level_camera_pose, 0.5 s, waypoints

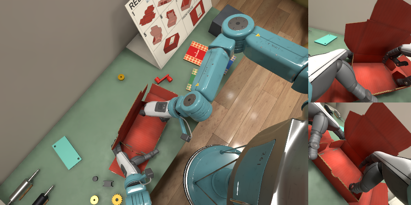R -3 720 184, -9 100 2, -96 -9 26, 40, tips 15 9 124, 15 84 125, 6 44 73. L -60 737 89, 39 58 71, 92 -17 -36, 96, tips 19 28 114, 22 -119 115, 4 -120 116. Base. Camera 770, 0 95 32, 100 0 0
R499680296491600502404491526040t500500500i500500500m500500500 L485684272539558571592483464096t500500500i500500500m500500500 B500500500

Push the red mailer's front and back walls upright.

R499676295486599503404486526041t501499500i500501500m500500501 Lt493496502i500501500
